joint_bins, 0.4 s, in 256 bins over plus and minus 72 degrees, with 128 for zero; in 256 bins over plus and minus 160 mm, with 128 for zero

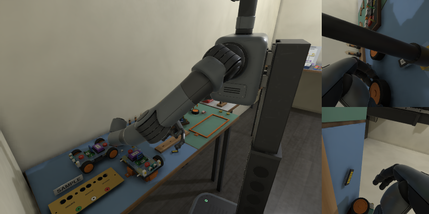R joints 14 28 -56 107 91 -57 -150, 308 134 76, 24 87 -43, -97 25 -2, 74, tips 17 1 124, 28 92 125, 6 92 124, -13 40 67. L joints 32 47 -59 65 -62 26 64, 606 182 22, 50 5 -87, -8 100 1, 51, tips 15 -13 124, 27 -80 124, 6 -81 124, -13 -40 63. Torso joints 789. Base. Camera -37 802 632, 46 -78 -42, -87 -49 -4

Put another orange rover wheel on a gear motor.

128 128 128 128 128 128 128 199 128 128 128 128 128 128 128 128 128 128 128 128 128 129 128 129 128 128 129 97 125 149 140 129 117 132 128 118 133 128 128 125 128 128 128 128
